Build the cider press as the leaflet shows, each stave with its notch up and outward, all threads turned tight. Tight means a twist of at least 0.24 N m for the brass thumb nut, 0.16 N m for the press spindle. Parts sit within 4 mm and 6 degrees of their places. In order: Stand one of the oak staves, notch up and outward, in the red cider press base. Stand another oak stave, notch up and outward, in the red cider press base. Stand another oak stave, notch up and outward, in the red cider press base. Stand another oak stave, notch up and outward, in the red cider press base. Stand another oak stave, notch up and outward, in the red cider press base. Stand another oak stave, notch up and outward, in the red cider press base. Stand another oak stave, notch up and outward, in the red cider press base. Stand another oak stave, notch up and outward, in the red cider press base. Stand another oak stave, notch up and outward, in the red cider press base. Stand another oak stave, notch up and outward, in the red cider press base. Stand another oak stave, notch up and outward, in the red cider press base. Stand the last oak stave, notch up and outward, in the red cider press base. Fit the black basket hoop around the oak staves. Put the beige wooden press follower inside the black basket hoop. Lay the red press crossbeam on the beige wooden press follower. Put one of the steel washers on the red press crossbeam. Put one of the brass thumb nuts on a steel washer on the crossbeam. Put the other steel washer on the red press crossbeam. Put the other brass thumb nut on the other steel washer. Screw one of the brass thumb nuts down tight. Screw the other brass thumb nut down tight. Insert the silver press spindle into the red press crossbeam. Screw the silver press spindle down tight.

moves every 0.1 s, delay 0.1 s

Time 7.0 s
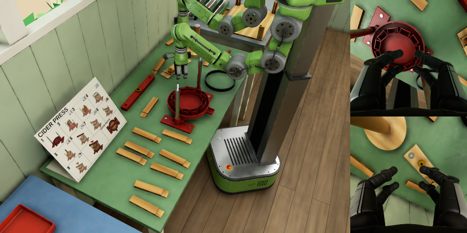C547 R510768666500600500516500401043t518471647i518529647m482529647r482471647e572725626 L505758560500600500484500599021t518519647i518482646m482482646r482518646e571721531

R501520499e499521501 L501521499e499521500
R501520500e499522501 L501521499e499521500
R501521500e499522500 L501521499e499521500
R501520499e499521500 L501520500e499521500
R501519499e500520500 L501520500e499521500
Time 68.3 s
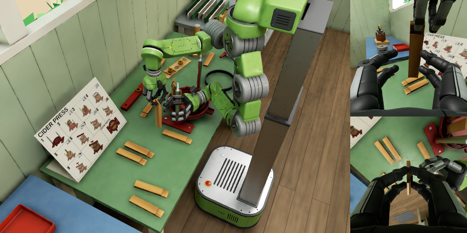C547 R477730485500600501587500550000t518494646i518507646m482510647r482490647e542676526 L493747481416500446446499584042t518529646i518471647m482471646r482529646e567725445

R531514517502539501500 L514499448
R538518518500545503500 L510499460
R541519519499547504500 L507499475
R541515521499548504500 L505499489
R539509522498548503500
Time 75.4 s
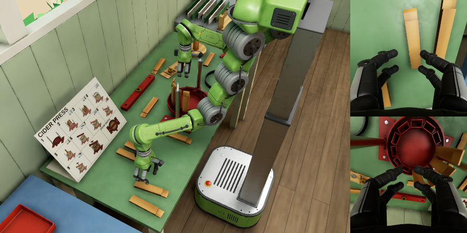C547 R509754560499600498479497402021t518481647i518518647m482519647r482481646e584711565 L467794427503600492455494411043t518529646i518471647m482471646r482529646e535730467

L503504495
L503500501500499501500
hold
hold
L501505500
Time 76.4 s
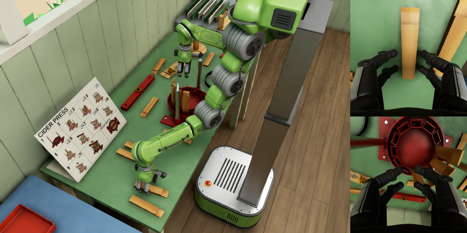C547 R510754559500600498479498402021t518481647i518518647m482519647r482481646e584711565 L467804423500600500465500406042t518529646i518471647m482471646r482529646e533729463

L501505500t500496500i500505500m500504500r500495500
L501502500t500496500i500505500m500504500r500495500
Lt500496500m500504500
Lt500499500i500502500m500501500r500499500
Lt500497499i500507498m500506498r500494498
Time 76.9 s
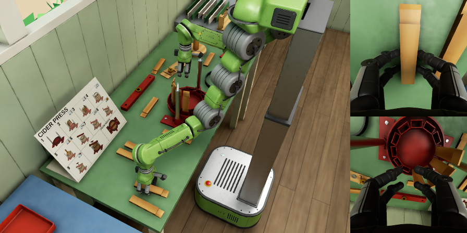C547 R510754560499600498479498402021t518481647i518518647m482519647r482481646e584711565 L467807423500600500465500406030t518523646i518477647m482477646r482523647e532729463

Lt500493497i500512496m500511496r500489496
Lt500492497i500514496m500512496r500487496
hold
Li500512497
hold
R500498502500499500500 L502498501
R497494508500495500500 L501491502
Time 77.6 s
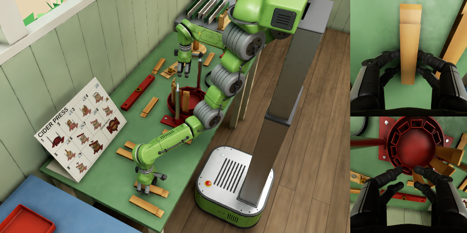C547 R510754560499600498479498402021t518481647i518518647m482519647r482481646e584711565 L467807423500600500465500406027t518522646i518478646m482478645r482521646e532729463

R493487516500489501500 L500481506499503500500
R487476530501480501500 L499471518495509500500
R482467542501471501500 L498465532492516501500
R478461549501466500500 L497466546488523501500
R477459551501464500500 L495469557486528501500
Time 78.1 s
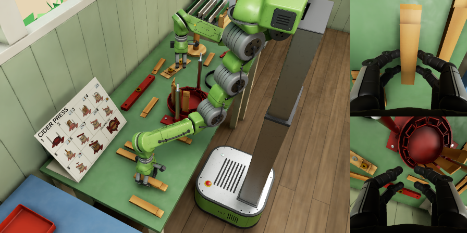C547 R504744571499600498508498400021t518481647i518518647m482519647r482481646e578703567 L467797430499600493454494412027t518522646i518478646m482478645r482521646e537731468

R477460549501465501500 L495472562485530502500
R479463545502468501500 L496473563486531502500
R485472534502475501500 L497474563487531502500
R491481522501483501500 L498474563488531502500
R496491510 L499475563489531501500
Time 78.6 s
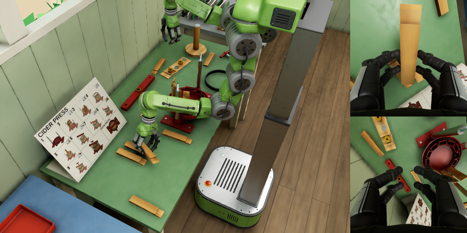C547 R492725596500600499562499422021t518481647i518518647m482519647r482481646e563684576 L464781462485594471416472453027t518522646i518478646m482478645r482521646e549733478

R500497503501498500500 L500476563490531501500
L502476562492531501500
L503476561492531501500
L505475561492532503500
L507474561492533507500
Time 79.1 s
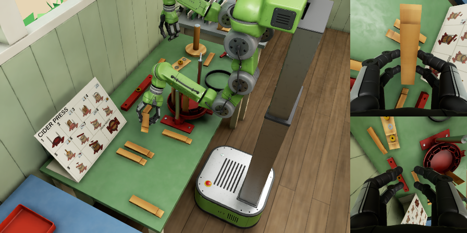C547 R491723599500600500567500426021t518481647i518518647m482519647r482481646e562681578 L463768495465588467406467511027t518522646i518478646m482478645r482521646e552732481

L510473561491534512500
L512474561490534517500
L514479560488533521500
R501499499 L515483560488532525500
L517488561488532526500
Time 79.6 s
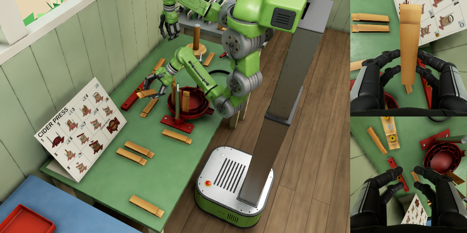C547 R491723599500600500567500426021t518481647i518518647m482519647r482481646e562682578 L467754527430569483441456568027t518522646i518478646m482478645r482521646e556732479

L518492563488533526500
L519496563489533526500
L521499562489533526500
L522502561489534525500
L523504561490536525500
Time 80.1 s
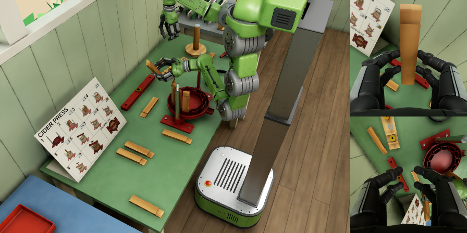C547 R490723599500600500567500426021t518481647i518518647m482519647r482481646e562682578 L475749561407529521510463593027t518522646i518478646m482478645r482521646e558733475

L524506557490536524500
L524508552490534522500
L520508538493526516500
L514507524495518510500
L507504512497510505500
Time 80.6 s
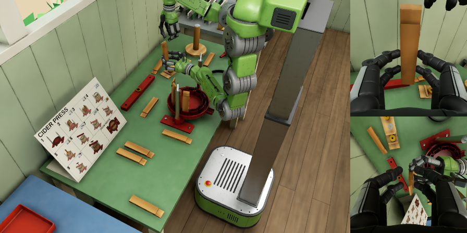C547 R490723599500600500567500426021t518481647i518518647m482519647r482481646e562682578 L487751590427502568568495573027t518522646i518478646m482478645r482521646e558734476

L503501504499504502500
hold
L501500499
hold
hold
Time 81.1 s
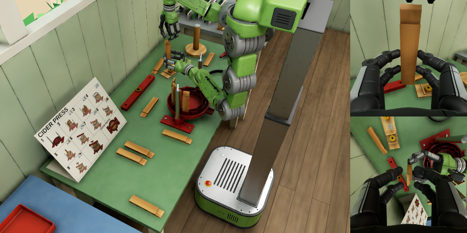C547 R491723599500600500567500426021t518481647i518518647m482519647r482481646e562682578 L489752594433500574574500567027t518522646i518478646m482478645r482521646e558734477

hold
R501499499
R501499498 L501499498
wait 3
R501504500
R502508500499500501500
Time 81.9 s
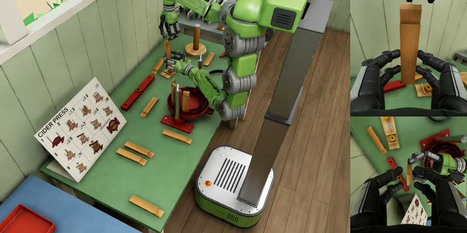C547 R490723598500600500567500426021t518481647i518518647m482519647r482481646e562682577 L489752593433500574574500567027t518522646i518478646m482478645r482521646e558734477

R502513500
R502515501499500501500t500503500i500497500m500497500r500502500
R502512500t500506500i500495500m500495500r500505500
R501508499i500495500
R501504499t500506500i500495500m500495500r500505500
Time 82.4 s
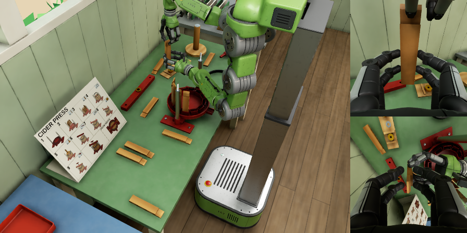C547 R491730599499600498567499426014t518485647i518515647m482516647r482484646e563686578 L489752593433500574574500567027t518522646i518478646m482478645r482521646e558734477

Rt500505500i500495500m500495500r500505500
Rt500505500i500495500m500495500r500505500
Rt500505500i500495500m500495500r500505500
R501500499t500505500i500495500m500497500r500501500
Rt500501499i500498499m500497499r500502499
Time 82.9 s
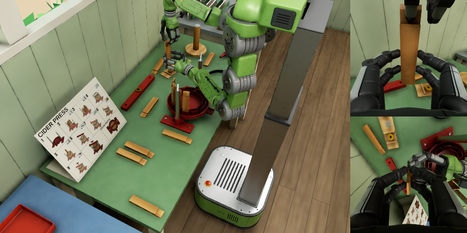C547 R491731599499600498567500426000t518493647i518509647m482511647r482489647e563687578 L489752593433500574574500567027t518522646i518478646m482478645r482521646e558734477

Rt500503498i500494497m500493497r500507497
Rt500507496i500489494m500488494r500513494 Lt500495499i500510497m500508498r500492498
R501499499t500508496i500488494m500486493r500514494 Lt500498499i500503499m500503499r500497499
R501498499t500502499i500497499m500495498r500505498 Lt500501500i500499500m500499500r500501500
Rr500505498 L501499500t500501500i500499500r500501500
Rt500501499i500498499 Lt500502500i500498500m500498500r500502500
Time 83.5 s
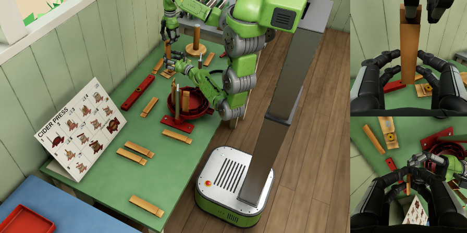C547 R491731599499600498567499426000t518494646i518507646m482510647r482490646e563687578 L489752593433500574574500567030t518523646i518477646m482477646r482523646e558734477

Lt500502500i500498500m500498500r500502500
Lt500504500i500496500m500496500r500504500
Li500495500r500504500
Lt500503500m500497500r500504500
hold
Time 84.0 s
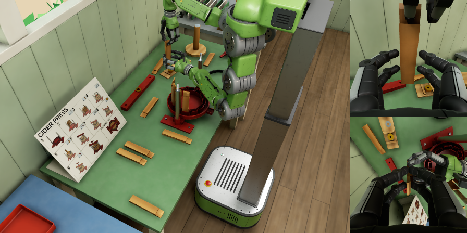C547 R491730599499600498567499426000t518494646i518507646m482510647r482489646e563687578 L489752594433500574574500567039t518527646i518473646m482473646r482527646e558734477

Rt500503499i500497499 Lt500502500m500498500
Li500499500m500499500
Lm500499500r500501500
Lm500499500
L502499498m500499500
